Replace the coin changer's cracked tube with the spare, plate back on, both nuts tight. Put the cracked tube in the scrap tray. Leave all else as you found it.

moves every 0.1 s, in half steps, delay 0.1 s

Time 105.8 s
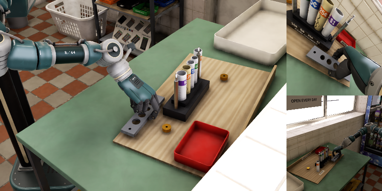C538 R492677460500600500587500451040t515519624i523574625m507574625r490543556l478541551e402602433

R499508502t500511499i500495500m500495499
Rt500501500i500499500m500499500
R497500501500502500500t500499500i500501500m500501500
Rt500499500i500502500m500502500
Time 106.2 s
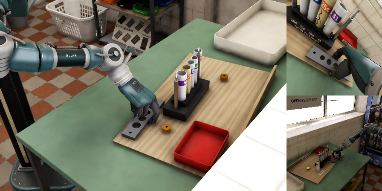C538 R492680460500600500587500451043t515517625i524574625m507575625r490543556l478541551e402603433

Rt500499500i500503500m500502500
Rt500498500i500504500m500503500
Rt501494500i500509500m500507500r500498504l500500502
Rt501493500i500509500m500508500r500499503l500499503
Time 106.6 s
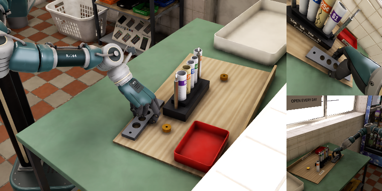C538 R492680460500600500587500450050t515514624i524579625m507579625r490543557l478541551e402603433

Ri500508500m499507500r500498507l501498506
Rt500499500i500506500m499505500r500500504l500499504
R498490503t500501500r500500504l500500503
R498478503r500500502l500500502
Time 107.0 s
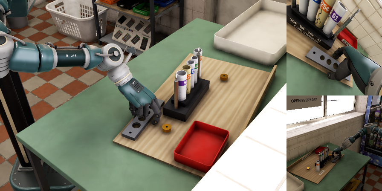C538 R492680460500600500587500450061t515510624i524587625m506585625r490541563l478540556e402603433

R501458503i500497501m500499501r500500502
R501440503i500495500m500497500l500500501
R502420504r500499501l500500501
R504406505
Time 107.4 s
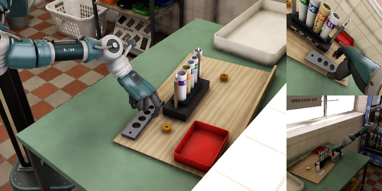C538 R492671460500600500587500450059t515510624i524584625m506584625r490541565l478540558e401601432

R512396508r500499501
R517392511e507480500
R525394516l501499501e524478504
R535402520t500502500i500497500m501498500
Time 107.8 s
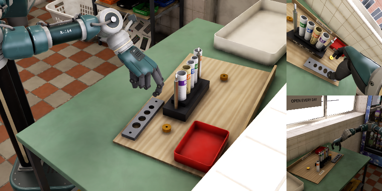C538 R494651462500600500587500450058t515510624i524583625m506584625r490540566l478540559e400597432

R546420525t500505500i500495500m501495500
R552438530i500495500
R562458533t500504500i500495500m500495500
R567476537t500504500i500496500m500495500
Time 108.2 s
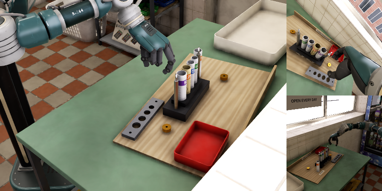C538 R506635467500600500587500450048t515515625i524577625m507578625r490540566l479539560e413594436

R572496540t500504500
R574510541m500499500
R567518537t500510498i500495499m500496499r500500498l500501498
R552520530t500502500i500499500m500499500r499500500l500501500
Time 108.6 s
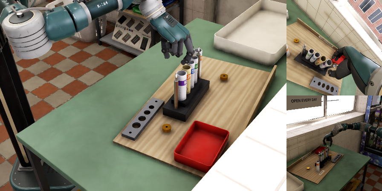C538 R521636475500600500587501450038t515521624i523573625m507574625r490540565l479539559e427596444

R533516519t500498500r500500501
R520508513i500502501r500500501l500500501
R509502508
R501500506500498500500
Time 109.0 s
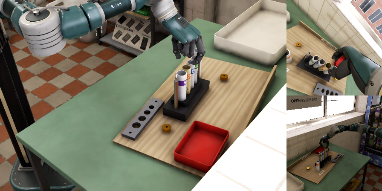C538 R526638477500600500587500450039t515519624i524574625m507574625r490540566l479540560e432597447

hold
hold
hold
R496506502
R495516504
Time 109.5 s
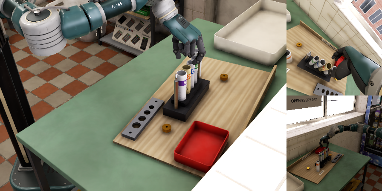C538 R526639478500600500587500451040t515519624i524574626m507574625r490540566l479539560e432597448

R494530506
R495538504e498506499
R496542502
R497536501t500503500i500496499m500498500
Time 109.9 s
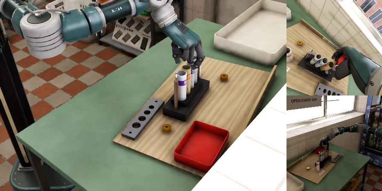C538 R525644478499600500587501451040t515519624i524574626m507574625r490540566l479539560e432598448

R496530502t500509500i500491499m500492500
R498522503t500512500i500488500m500489500
Rt500501500i500501500m499500500
R499502502t500505499i500499500m499499499r500500499l500500499
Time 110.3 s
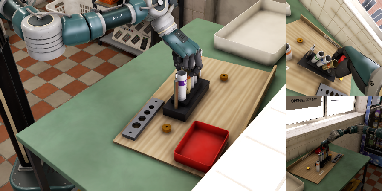C538 R525651478500600500587500451024t515527624i524565625m507566625r490540566l479539560e432600448

Rt501510497i499497499m500496498r500500497l500500497
Rt501514496i499493498m500493498l501500497
Rm500493498r500500497
Rt500511497r500500497l501501498
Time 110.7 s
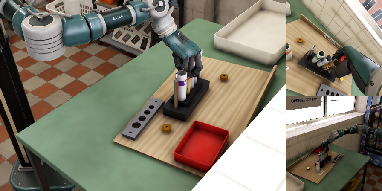C538 R526651478500600500587501451022t516529623i523566625m506567625r490540563l479540557e432600448

Rr500500497l501500498
Rr500500497l500500498
Rr500500497l500500498
hold
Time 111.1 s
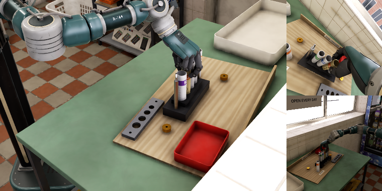C538 R525651478500600500587501451022t516529624i523565625m506567625r490540560l479540555e432600448

Rr500501498l500501498
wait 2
R497488501r499501499l500501499
R497476501
R499456502
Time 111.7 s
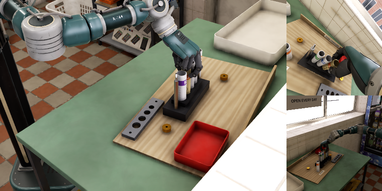C538 R525650478500600500587500451022t515529624i523565625m506567625r490541557l478542552e431600447

R498442503r500501499
R498428503
R498420503
R499414502
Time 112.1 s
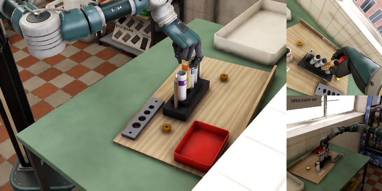C538 R525640478500600500587500451022t515529624i523565625m506567625r490542556l478542551e432597447

R499414502
R498420499
R499430494497500501500e504466505
R500448478493500503500e502470504
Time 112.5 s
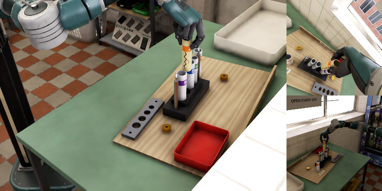C538 R526624477500600500587500451022t515529624i523565625m506567625r490542556l478542551e433592448

R502468461489500505500
R505496441487500508500
R508516426485500509500
R508534415481500511500
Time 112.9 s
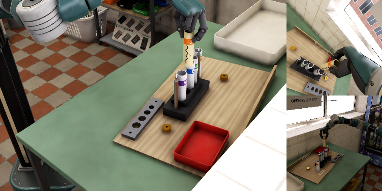C538 R526617470497600494587500451022t515529624i523565625m506567625r490542556l478542551e433588449

R509544410478500512500
R508554412478500512500
R507558413478500512500
R507560413476500511500e508516505
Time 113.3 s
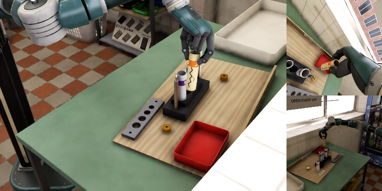C538 R529627449487597479587501451022t515529624i523565625m506567625r490542556l478542551e434591449

R508560415476500511500e512514510
R507558421479500510500
R506556430482500510500
R504544443486500507500
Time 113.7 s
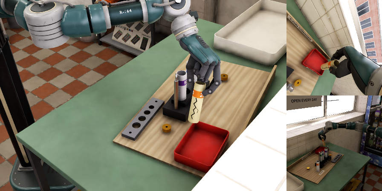C538 R530638433480592466587501450022t515529624i523565625m506567625r490542556l478542551e435593450

R504536454489500505500
R501522469
R498514482496500499500
R497504493
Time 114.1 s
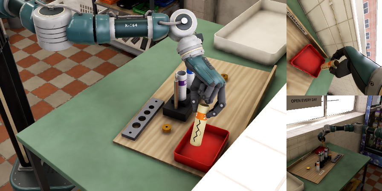C538 R531646423476589460587501450022t515529624i523565625m506567625r490542556l478542551e438597453

R498500499
hold
hold
hold
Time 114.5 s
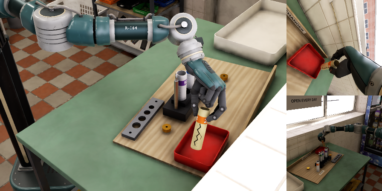C538 R532647421477588459587500450022t515529624i523565625m506567625r490542556l478542551e438597453

R499506504t500508498i500497500m500494498r500501500
R501516506t500507499i500498500m500495499
R503532507t500505499
R503540507t500505499i500498500
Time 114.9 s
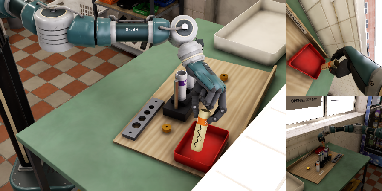C538 R532649422477588459587500450022t515529624i524566625m506567625r490543556l478542551e438598453

R503544507t500505499i500499500m500496498
R501540506501502498500t500504499
R505534515508502496500r500500501l500500501
R509528523517500489500m500497499
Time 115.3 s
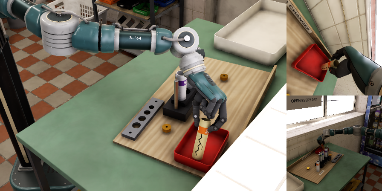C538 R534659423477589461586500450023t515528624i524566625m506566625r490543556l478542551e440603456

R514526530523500487500l501499501
R514530530527500484500t500504499r500499501e499512502
R512540529528500483500
R511544524528500483500
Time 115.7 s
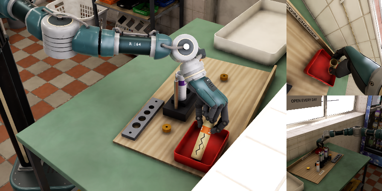C538 R537665429485596475586500450023t515527624i524566625m506566625r490542558l479541552e440604456

R506548520528500483500
R505548515527500484500
R499542509523500487500
R497532505519500489500t500504500i500499500m500498500
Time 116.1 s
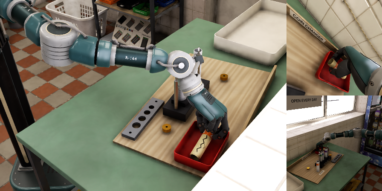C538 R539674433496600494586500450024t515527624i524567626m506566624r490542558l479541553e438609455

R496516502t500501500i500499500m500499500
R496506502504502498500t500500499i500500499m500501500
R498498503t500499500i500501500m500502500
Rt500499500i500502500m500502500
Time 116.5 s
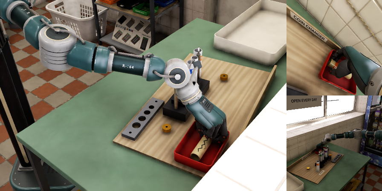C538 R539678433500600500586500449027t515525624i524568625m506567625r490542558l479541553e437612454

Rt500498500i500503500m500503500
Rt500495500i500506500m500505500r500500501l500500501
Rm500505500r500499504l500499504
Rr500499504
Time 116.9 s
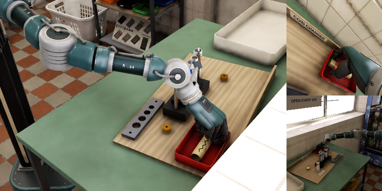C538 R539678433500600500586500449035t515522624i524573626m506571625r490542559l479541553e437612454

Ri499500500m500502501r500500504l500500503
Rr500500503l500500502
R498492503
R498482503r500500502l500500501
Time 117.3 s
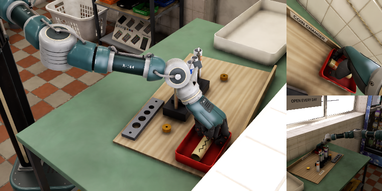C538 R539678433499600500586500449039t515520624i523574626m506574626r490541564l478540557e437612454

R496466502r500500502l500500501
R496450502
R497434508t500499500i500501500
R498424518l501499501e497468491
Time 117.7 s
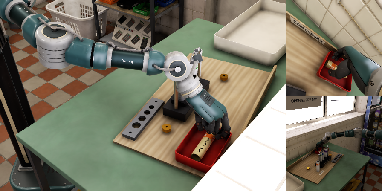C538 R539671433500600500586500449039t515520624i523574626m506574626r490541566l478540559e436610453

R499420535500498500500e497466491
R499422559500496500500e497470493
R501430582500494500500e501476498
R500438595500494500500e509482504
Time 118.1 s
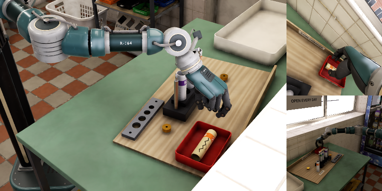C538 R539656441500600500587500451040t515519624i523574626m506574626r490541566l479539559e434603450

R500448603500494500500e513482509
R501452608500494500500
R501456608500494500500
R501458608500494500500
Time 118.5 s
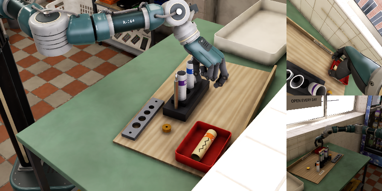C538 R540644464500600500589500455040t515519624i523575626m506574626r490541566l479539559e437599452

R501462608500494500500
R500464610500494500500
R499468612500494500500e536484536
R500472613500494500500
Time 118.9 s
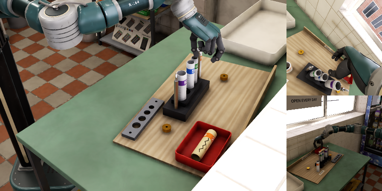C538 R540638483500600500591500458040t515519624i523575626m506574626r490541566l479539559e441597456

R500480613500494500500
R500492613502494501500
R500512603502494501500
R499530585500494500500
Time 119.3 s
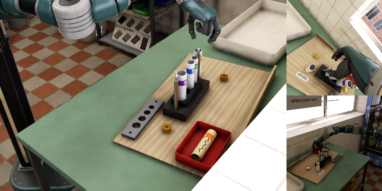C538 R540635505500600500592500462040t515519624i523575626m506574626r490541566l479539559e449595465

R500544562
R498550539e512520522
R497546522e506518513
R496536509e501514506
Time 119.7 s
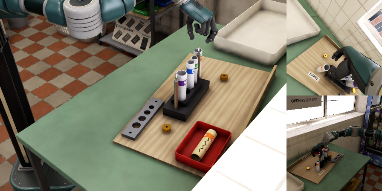C538 R541644516500600500593500464040t515519624i523575626m506574626r490541566l479539559e453599472

R497522505500498500500e501512503
R499506502e498502499
hold
hold
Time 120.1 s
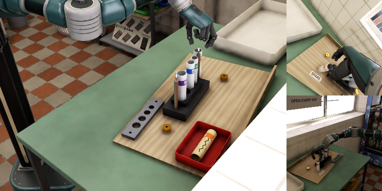C538 R541648517500600500593500464040t515519624i523575626m506574626r490541566l479539559e453601472

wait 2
R493504500
R490512501
R490524501
R493532500
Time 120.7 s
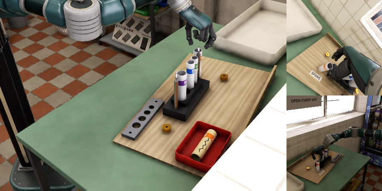C538 R540649517500600500593500464040t515519624i523575626m506574626r490541566l479539559e452601471

R496538499
R497536501t500503500i500497500m500497500
R499528502t500508500i500491500m500491500
R498520503t500512500i500487500m500488500
